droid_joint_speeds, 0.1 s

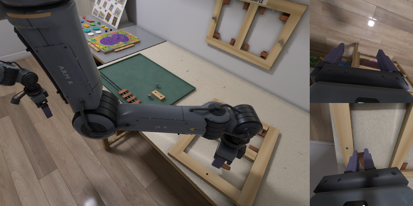R joints 2 2 47 90 3 -93 28, 318 -545 853, 0 1 -100, 98 20 0, 18. L joints -47 -7 10 97 -4 -49 -9, 61 269 694, 0 0 -100, 0 100 0, 94. Torso joints 570. Base. Camera -62 -555 1395, 57 44 -69, 66 -75 6

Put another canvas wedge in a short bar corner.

[0.18, 0.25, 0.15, -0.45, 0.16, 0.16, 0.16, 0.82, 0.00, 0.00, 0.01, 0.00, -0.01, 0.00, 0.00, 0.00, 0.000, 0.000, 0.000, 0.00]
